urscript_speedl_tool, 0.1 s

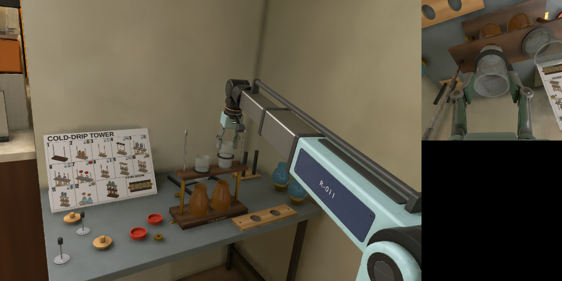R 96 381 1107, -6 99 16, -95 0 -31, 53. Camera 1433, 3 32 95, 100 -9 0

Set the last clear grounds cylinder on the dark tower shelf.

speedl(in_tool([0.002, -0.001, 0.032, 0.00, 0.00, 0.00]), a=5)
rq_move(145)
